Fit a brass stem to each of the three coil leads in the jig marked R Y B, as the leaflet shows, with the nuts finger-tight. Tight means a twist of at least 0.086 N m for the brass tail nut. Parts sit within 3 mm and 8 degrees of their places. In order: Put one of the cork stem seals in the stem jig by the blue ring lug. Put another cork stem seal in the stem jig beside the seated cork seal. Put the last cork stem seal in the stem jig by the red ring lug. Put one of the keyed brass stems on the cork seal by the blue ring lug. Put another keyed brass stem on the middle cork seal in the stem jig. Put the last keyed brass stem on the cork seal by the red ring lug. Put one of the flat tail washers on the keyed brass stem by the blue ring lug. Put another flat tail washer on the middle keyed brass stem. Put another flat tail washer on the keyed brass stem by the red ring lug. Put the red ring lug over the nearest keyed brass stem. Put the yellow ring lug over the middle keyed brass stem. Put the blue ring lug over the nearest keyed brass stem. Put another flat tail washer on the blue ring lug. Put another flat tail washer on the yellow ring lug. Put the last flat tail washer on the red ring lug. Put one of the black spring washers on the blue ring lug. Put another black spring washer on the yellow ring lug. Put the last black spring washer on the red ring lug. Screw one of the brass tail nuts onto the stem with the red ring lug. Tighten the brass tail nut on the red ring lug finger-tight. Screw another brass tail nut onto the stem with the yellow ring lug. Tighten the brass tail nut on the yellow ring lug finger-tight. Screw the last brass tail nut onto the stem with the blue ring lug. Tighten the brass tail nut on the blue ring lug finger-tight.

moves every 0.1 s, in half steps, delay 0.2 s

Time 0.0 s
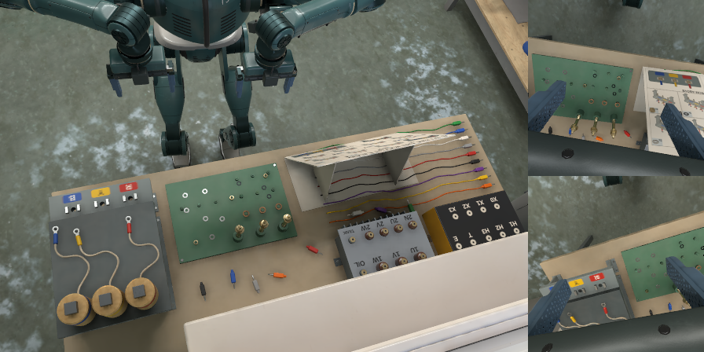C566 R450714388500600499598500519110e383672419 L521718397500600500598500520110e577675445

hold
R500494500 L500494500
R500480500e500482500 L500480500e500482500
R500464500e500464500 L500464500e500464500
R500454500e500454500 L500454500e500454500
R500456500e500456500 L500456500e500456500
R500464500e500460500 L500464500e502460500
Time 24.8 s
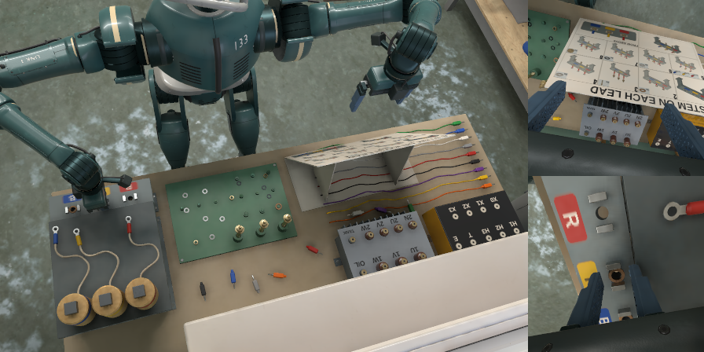C566 R421773338500600500531500405031e361707381 L588707386500600500596500527110e614685448

R606492509500462500500e568466415
R606498509500462498500e576466420
R606504509500462498500e587474423
R606508509500462500500e591480428
R606510509500462500500
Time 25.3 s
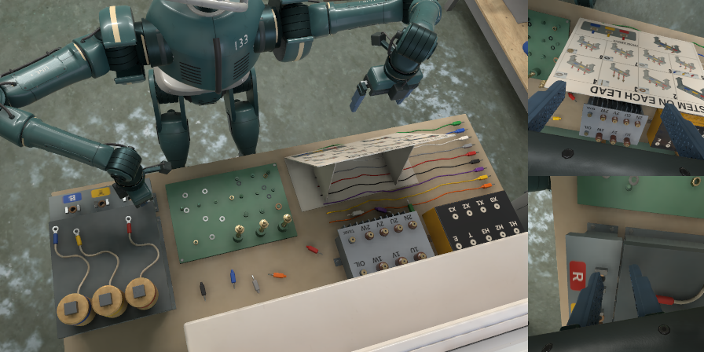C566 R447769340500600500560500420031e376699360 L588707386500600500596500527110e614685448

R606512509500462498500
R606514511502462498500
R606516509500462498500
R606520509500462498500
R606522509500462498500e608510477
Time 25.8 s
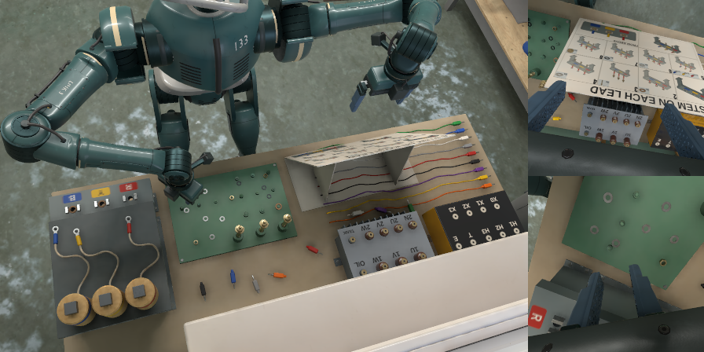C566 R475772343499600500584501446031e403697344 L588707386500600500596500527110e614685448

R605522507500462498500
R605522507500462498500
R606526509500462498500
R606530509500462498500
R603532507500464498500
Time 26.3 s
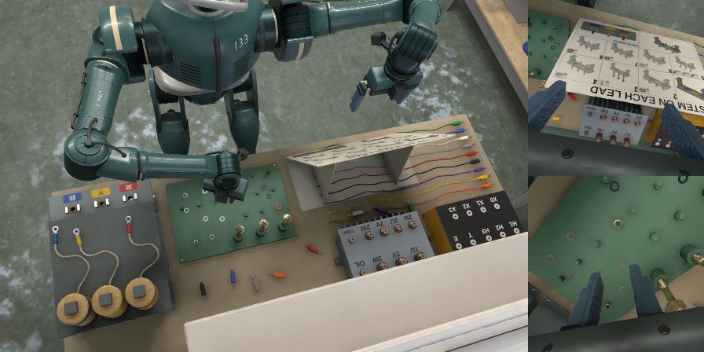C566 R503778345500600500598500478031e432701338 L588707386500600500596500527110e614685448

R601534508498464498500
R599538506498464498500
R589542505498468498500
R573546505500474500500
R550542501500482500500
